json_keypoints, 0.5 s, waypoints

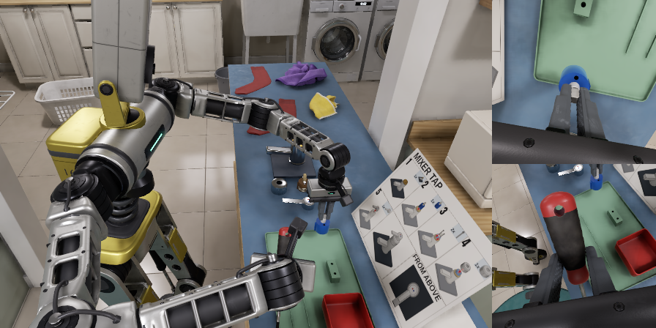R 448 -211 273, 0 71 -71, 100 0 1, 29. L 544 94 121, 1 0 -100, -97 -25 -1, 9. Base. Camera 456 -670 882, -14 77 -62, 98 18 0
{"right": {"points": [447.8, -296.2, 357.7, 423.7, -211.3, 272.7, 472.9, -211.3, 273.0]}, "left": {"points": [543.7, 94.3, 240.6, 530.4, 90.5, 120.5, 558.6, 97.6, 120.7]}, "base": [0.0, 0.0, 0.000]}

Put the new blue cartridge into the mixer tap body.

{"right": {"points": [447.6, -295.7, 358.2, 428.5, -210.9, 273.1, 467.8, -210.9, 273.4]}, "left": {"points": [501.2, 264.8, 303.8, 491.8, 262.2, 183.7, 511.3, 266.8, 183.8]}}
